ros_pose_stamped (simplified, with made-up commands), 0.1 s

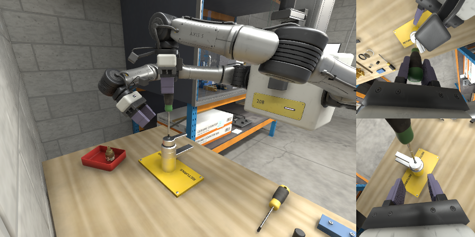R 588 -184 209, -50 50 -71, 71 71 0, 52. L 535 -130 322, -1 1 -100, -49 -87 0, 28. Base. Camera 804 343 426, -52 -78 -36, -84 55 2
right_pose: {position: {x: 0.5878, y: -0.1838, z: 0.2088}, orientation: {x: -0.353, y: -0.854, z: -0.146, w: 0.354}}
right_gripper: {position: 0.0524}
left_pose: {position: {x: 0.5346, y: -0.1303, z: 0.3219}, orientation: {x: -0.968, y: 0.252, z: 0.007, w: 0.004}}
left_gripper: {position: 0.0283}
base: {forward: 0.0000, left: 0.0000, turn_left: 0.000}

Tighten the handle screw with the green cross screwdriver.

right_pose: {position: {x: 0.5875, y: -0.1837, z: 0.2087}, orientation: {x: -0.353, y: -0.854, z: -0.146, w: 0.354}}
left_pose: {position: {x: 0.5340, y: -0.1315, z: 0.3219}, orientation: {x: -0.913, y: 0.409, z: 0.008, w: 0.001}}
left_gripper: {position: 0.0001}
base: {forward: -0.0001, left: 0.0001, turn_left: 0.000}
